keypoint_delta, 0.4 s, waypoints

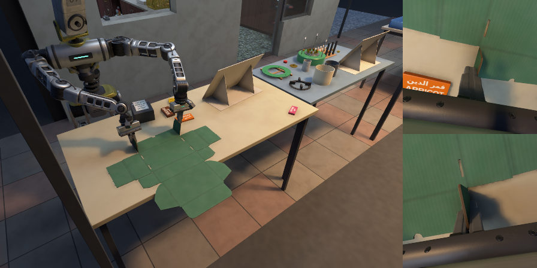R -355 852 975, 22 92 -32, -82 0 -57, 2. L -128 809 1130, -11 99 -8, -81 -13 -57, 0. Base. Camera 881, 0 62 78, 100 1 0

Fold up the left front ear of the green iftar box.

R500501500498500498506500503 L470519479474491482481498487 B500500500
